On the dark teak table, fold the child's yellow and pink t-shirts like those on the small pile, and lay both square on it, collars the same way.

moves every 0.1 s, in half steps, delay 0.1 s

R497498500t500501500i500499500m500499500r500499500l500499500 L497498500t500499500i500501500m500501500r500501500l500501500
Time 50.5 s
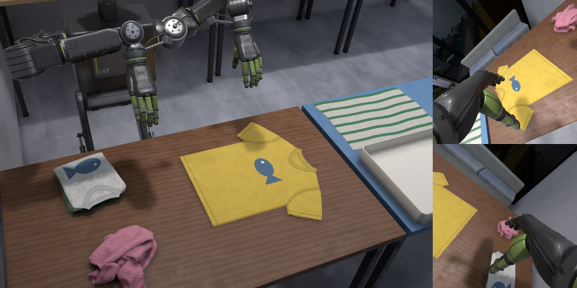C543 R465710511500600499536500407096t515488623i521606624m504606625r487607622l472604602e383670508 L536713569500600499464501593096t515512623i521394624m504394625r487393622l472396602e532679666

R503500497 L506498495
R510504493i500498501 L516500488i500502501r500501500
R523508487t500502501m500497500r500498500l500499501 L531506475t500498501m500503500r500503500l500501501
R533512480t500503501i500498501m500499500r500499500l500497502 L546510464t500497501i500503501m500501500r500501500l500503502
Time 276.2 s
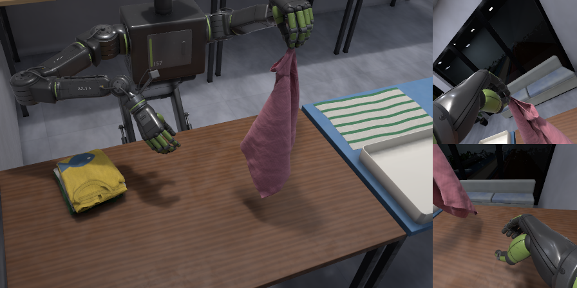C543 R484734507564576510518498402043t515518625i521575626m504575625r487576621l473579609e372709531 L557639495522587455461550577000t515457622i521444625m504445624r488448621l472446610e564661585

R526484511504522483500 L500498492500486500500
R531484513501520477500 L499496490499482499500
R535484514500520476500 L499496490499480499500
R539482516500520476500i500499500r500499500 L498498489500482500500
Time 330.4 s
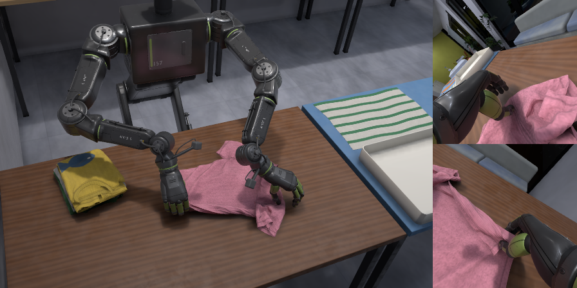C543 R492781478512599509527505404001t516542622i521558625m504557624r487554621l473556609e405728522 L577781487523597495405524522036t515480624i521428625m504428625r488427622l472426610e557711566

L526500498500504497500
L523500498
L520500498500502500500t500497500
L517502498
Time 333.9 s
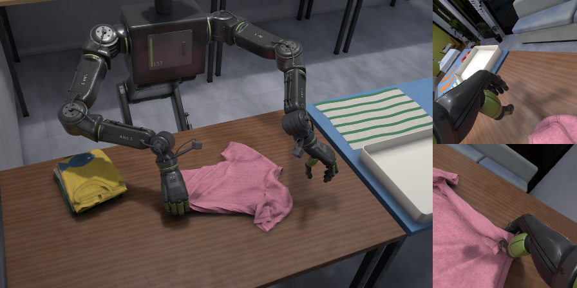C543 R492781478512599509527505404001t516542622i521558625m504557624r487554621l473556609e405729521 L600759497503600499402503520035t515478624i521428625m504428625r488427622l472426610e576698578

R492498518 B510500500
R490498522 B512500500
R490498525 B514500500
R490498528 B514500500
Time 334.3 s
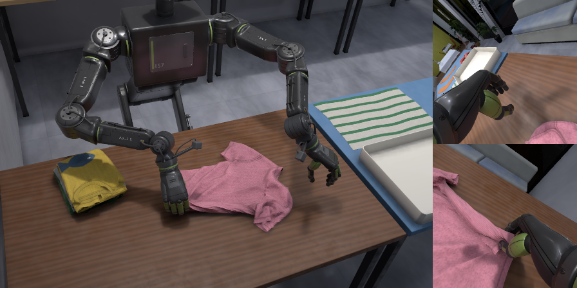C543 R492781478512599509527505404001t516542622i521558625m504557624r487554621l473556609e404729518 L602759492503600499402503520035t515478624i521428625m504428625r488427622l472426610e577699575

R490498528 B514500500
R489498526 B513500500
R492498521 B511500500
R494498517 B508500500
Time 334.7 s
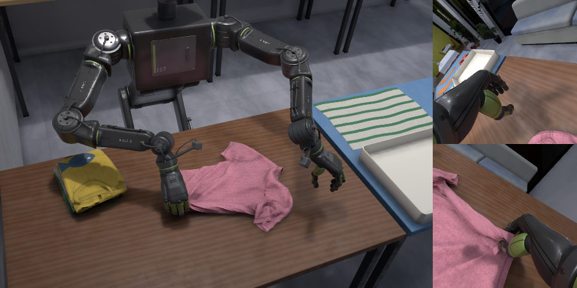C543 R492781478512599509527505404001t516542622i521558625m504557624r487554621l473556609e403730513 L604759486503600499402503520035t515478624i521428625m504428625r488427622l472426610e579698568

R495498513 B505500500
hold
hold
hold
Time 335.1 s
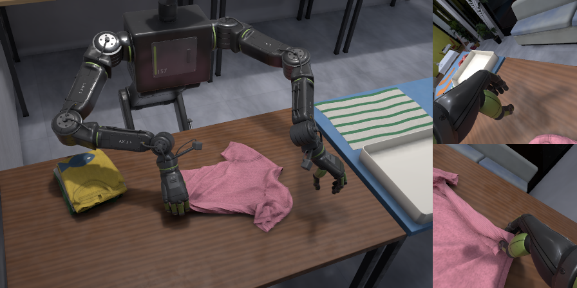C543 R492781478512599509527505404001t516542622i521558625m504557624r487554621l473556609e402730512 L604759485503600499402503520035t515478624i521428625m504428625r488427622l472426610e580698567

hold
hold
L486498494500504500500
L472498485500510500500
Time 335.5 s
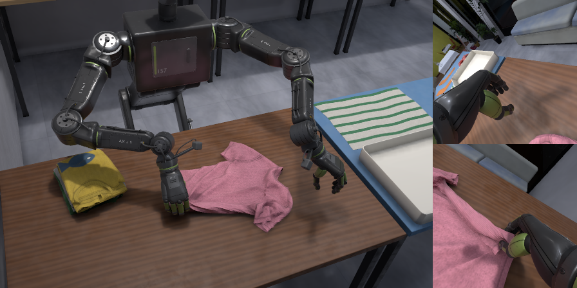C543 R492781478512599509527505404001t516542622i521558625m504557624r487554621l473556609e403730512 L604759485503600499402503521035t515478624i521428625m504428625r488427622l472426610e579698567

L456500475500516500500
L443502468500520500500
L435506462500524500500
L432510462500526500500
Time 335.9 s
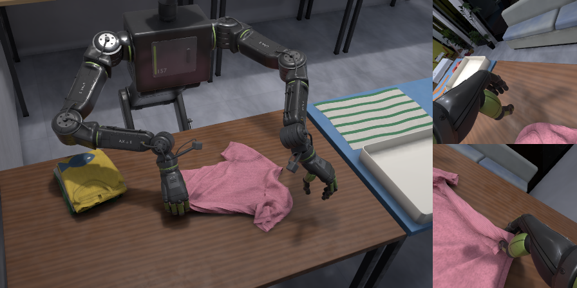C543 R492781478512599509527505404001t516542622i521558625m504557624r487554621l473556609e403730512 L592760477503600499406503535035t515478624i521428625m504428625r488427622l472426610e575700563

L432514464500528503500e473506479
L439518469500528503500
L445520472500528500500
L445522475500528500500r500501500
